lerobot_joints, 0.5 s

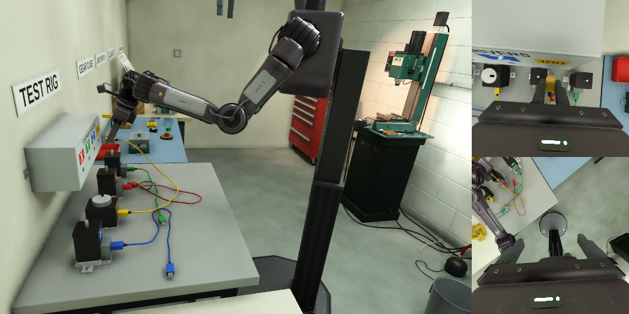R joints 165 -2 -119 83 -80 78 160, 375 24 644, 0 0 -100, 0 -100 0, 110. L joints 29 18 2 77 -38 -82 62, 644 362 209, 36 22 -91, 51 -86 0, 18. Torso joints 923. Base. Camera -16 1173 559, 23 -90 -37, -95 -28 8
{"right_j1.pos": 165.3, "right_j2.pos": -1.6, "right_j3.pos": -119.4, "right_j4.pos": 83.3, "right_j5.pos": -80.3, "right_j6.pos": 77.8, "right_j7.pos": 159.7, "right_grip.pos": 100, "left_j1.pos": 28.5, "left_j2.pos": 17.8, "left_j3.pos": 2.3, "left_j4.pos": 77.1, "left_j5.pos": -38.1, "left_j6.pos": -82.3, "left_j7.pos": 61.6, "left_grip.pos": 16, "t1.pos": 922.7, "forward.pos": 0.0, "left.pos": 0.0, "turn_left.pos": 0.0}

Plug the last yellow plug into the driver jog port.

{"right_j1.pos": 165.3, "right_j2.pos": -1.6, "right_j3.pos": -119.4, "right_j4.pos": 83.4, "right_j5.pos": -80.3, "right_j6.pos": 77.7, "right_j7.pos": 159.8, "right_grip.pos": 100, "left_j1.pos": 31.3, "left_j2.pos": 18.8, "left_j3.pos": 1.2, "left_j4.pos": 73.0, "left_j5.pos": -37.1, "left_j6.pos": -80.6, "left_j7.pos": 60.6, "left_grip.pos": 0, "t1.pos": 922.7, "forward.pos": 0.1, "left.pos": 0.0, "turn_left.pos": 0.0}
